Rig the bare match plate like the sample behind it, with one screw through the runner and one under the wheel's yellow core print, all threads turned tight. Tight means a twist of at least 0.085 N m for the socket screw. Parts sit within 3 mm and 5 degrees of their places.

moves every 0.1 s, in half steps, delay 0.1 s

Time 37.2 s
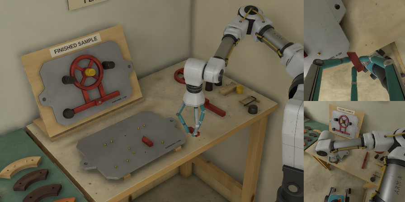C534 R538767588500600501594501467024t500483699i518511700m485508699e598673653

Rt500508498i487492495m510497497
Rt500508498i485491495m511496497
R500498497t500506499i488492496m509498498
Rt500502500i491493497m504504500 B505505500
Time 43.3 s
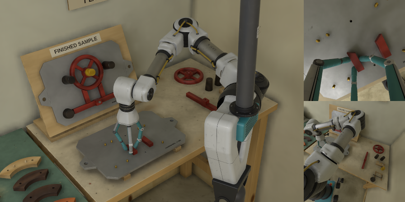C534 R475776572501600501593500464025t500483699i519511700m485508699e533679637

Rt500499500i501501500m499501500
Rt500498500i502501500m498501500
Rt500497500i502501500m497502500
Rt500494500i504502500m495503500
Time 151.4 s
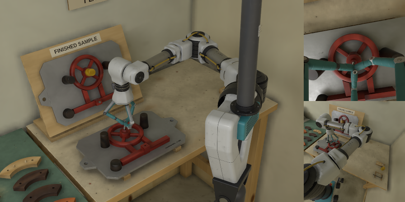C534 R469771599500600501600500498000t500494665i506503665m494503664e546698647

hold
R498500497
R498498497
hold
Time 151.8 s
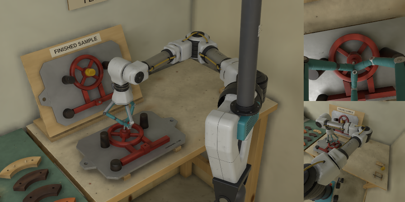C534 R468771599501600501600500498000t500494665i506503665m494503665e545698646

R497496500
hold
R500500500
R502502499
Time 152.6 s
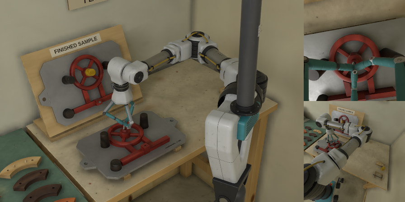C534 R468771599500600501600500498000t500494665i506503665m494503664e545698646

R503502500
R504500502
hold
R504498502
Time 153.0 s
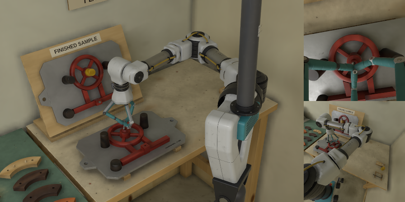C534 R468771599500600501600500498000t500494665i506503665m494503664e546698646

R504498499
hold
R505496496t500505498m512496493
R505498496
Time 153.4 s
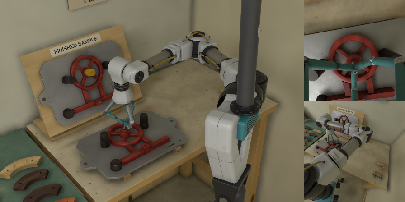C534 R469771599501600501600499498000t500494665i506503665m494503665e546698647

R504500495
R502502496
R502504496
R500506497
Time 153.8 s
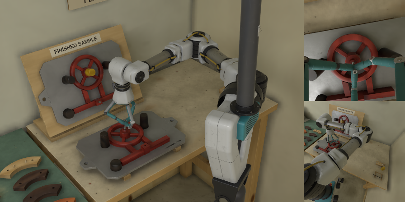C534 R469771599501600501600499498000t500494665i506503665m494503665e546698647

R500506497
R500506497
R500506497
R500508497
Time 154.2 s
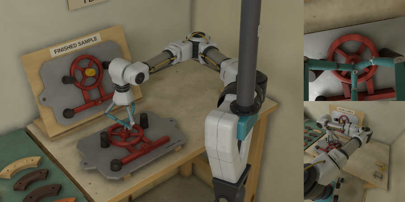C534 R469772599501600501600499498000t500494665i506503665m494503665e546699647

R500508497
R500508497
R500506497
R500506497
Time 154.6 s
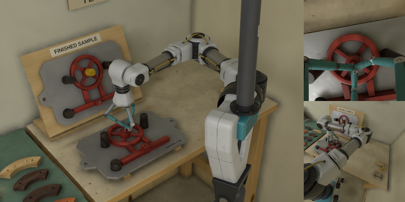C534 R469774599501600501600499498000t500494665i506503665m494503665e546700647

R500506497
R500506497
R500506497
R500506497
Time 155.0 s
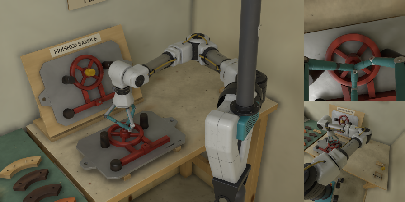C534 R469775599501600501600499498000t500494665i506503665m494503665e546700647

R502506499
R502508499
R502508499
hold
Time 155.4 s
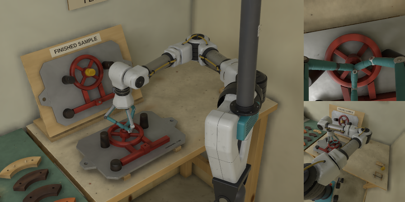C534 R469777599501600501600499498000t500494666i506503665m494503665e546701647

R500506497502500499500
hold
R500504497
R502504499502500499500
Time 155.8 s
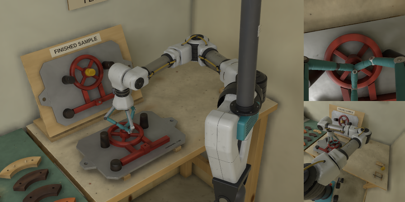C534 R469777599501600502600499498000t500494665i506503665m494503665e546701646

hold
R502506496500500497500t500504499
hold
hold
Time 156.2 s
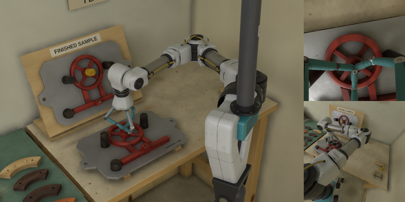C534 R469777599502600502600498498000t500494665i506503665m494504665e545701646

hold
hold
R500504497
R500498497
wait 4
R500488497t500504500i488495492
R500476497
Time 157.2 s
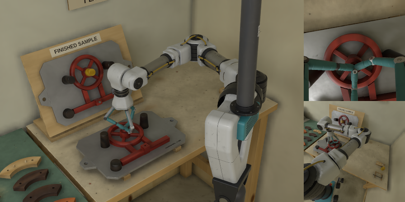C534 R469777599502600502600498498000t500494666i506503666m494503665e545701646

R500464497
R500456497
R500454497
R500456497
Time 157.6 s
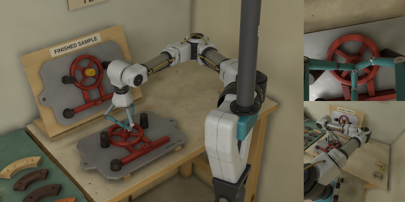C534 R469772599502600502600498498000t500494667i506503666m494504665e545699646

R500460497
R500466497
R500476497
hold
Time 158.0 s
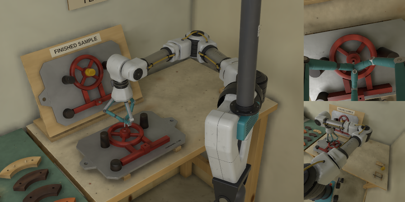C534 R469766599502600502600498498000t500494667i506503666m494504665e545696646

hold
hold
Rt500505497
hold
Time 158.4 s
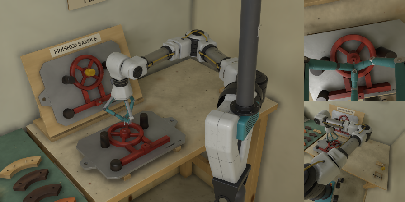C534 R469765599502600502600498498000t500494667i506503666m494504665e545696646

hold
R500500497
R499504498
R499506498
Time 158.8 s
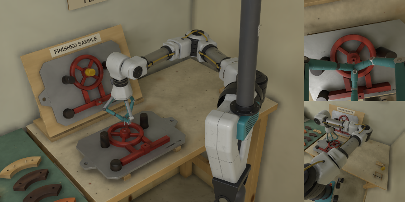C534 R468766599502600502600498498000t500494666i506503666m494504665e545696646

R500510500
R500510500503500500500
R498512501
R499510498
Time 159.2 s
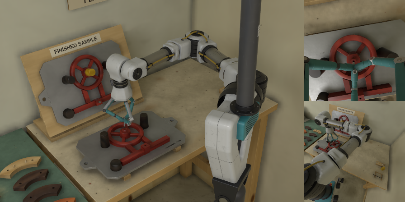C534 R468768600502600503600498498000t500494666i506503666m494504665e545697646

R500510497
R502506496
R502504496
R501504494
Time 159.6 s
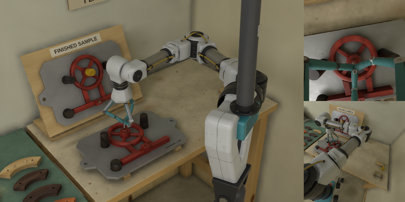C534 R468769600502600503600498498000t500494666i506503666m494504665e544698646

hold
R501502494
R502502496
R502502496
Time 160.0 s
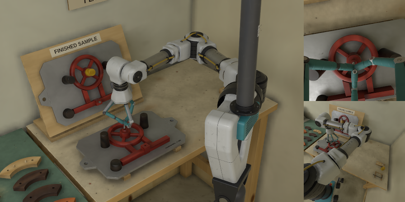C534 R468770599502600503600498498000t500494666i506503666m494504665e544698646

R502502496
R502502496
R502502496
R502502496
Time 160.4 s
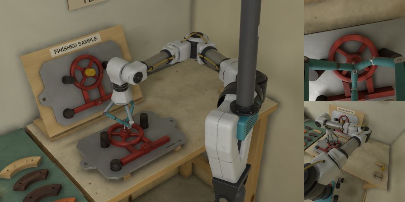C534 R468771599502600503600498498000t500494666i506503666m494504665e544699646

R502502496
R502502496
R502504496
R500506497
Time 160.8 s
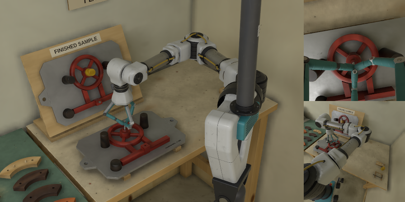C534 R469772599502600503600498498000t500494666i506503666m494504665e544699646

R499508498
R499510498
R499510498
R500510497
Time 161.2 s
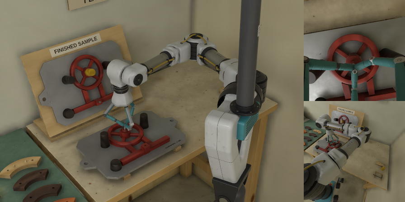C534 R468773599502600503600498498000t500494666i506503666m494504665e544700646

R500508497i489494493m511494493
R500508497
R500508497
R500508497
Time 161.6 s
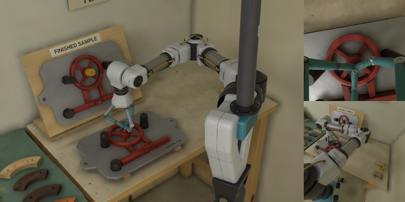C534 R468775599502600503600498498000t500494666i506503666m495503665e544701646

R500510497
hold
hold
hold
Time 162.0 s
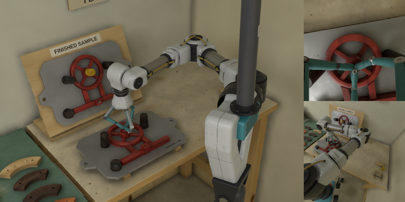C534 R468776599502600503600498498000t500494666i506503666m495503665e544702646

hold
R502498496497500502500t500504498i492496495m507496495
R502496496494492505500t500501500i498499499m502499499e519498509
R502496496494466505500t500499500i501500500m499500500
R500496497497442502500t500498500i501501500m499501500
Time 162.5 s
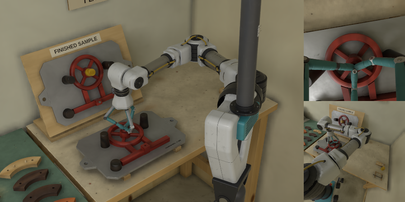C534 R468776599500600500600500508002t500493667i507503666m493504665e546701647

R500498497498446501500t500498500i501501500m498501500
R500498497500464500500t500497500i502501500m498501500
Ri502501500m498502500
Rt500498500m499501500
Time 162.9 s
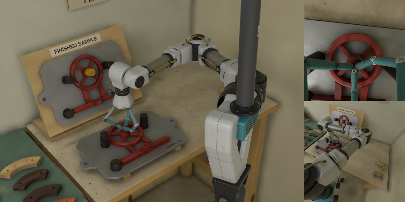C534 R468776599500600500596500528008t500490667i509505666m491506665e546701647

Rt500498501i501501501m499501501
Rt500502501i498500501m501499502
Rt500504501i496499501m502498502
Rt500505500i496498501m503498501
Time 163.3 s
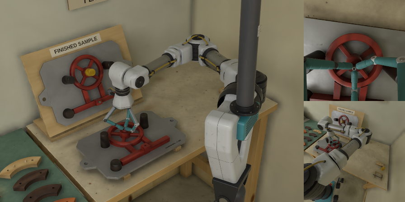C534 R468776599500600500596500528006t500491669i508505668m492505668e546701647

Rt500501499i500499500m500499500
Rt500503497i497498497m503498497
Rt500505496i494497495m506497496
Rt500507496i492496495m507496496
hold
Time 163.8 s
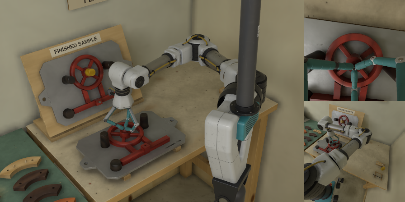C534 R468776599500600500596500528004t500491667i508504666m493504666e546701647

R502500496500508500500
R500500497500544500500t500505498i494497498m505497498
R500500497500588500500t500504498i495498498m504498498e503504500
R500500497501620502500i494497498m505497498
R502500499501638502500t500506497i493497497m505496497
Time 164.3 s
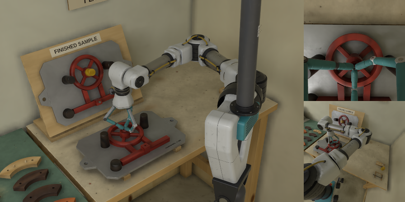C534 R468776599500600500600500501004t500491667i508504666m493504666e546702647

R503500498501644502500t500505497i494497497m505497497e503506500
R502500499498646501500t500504497i495498498m504498498
R500500497498646501500
R500500497498646501500e504504502
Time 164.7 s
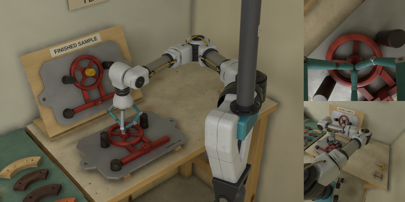C534 R468776599500600500572500431004t500491667i507504666m493504666e547703647

R502500496500648500500
R502500496500646500500
R502500496500646500500
R502500496500646500500e503508500
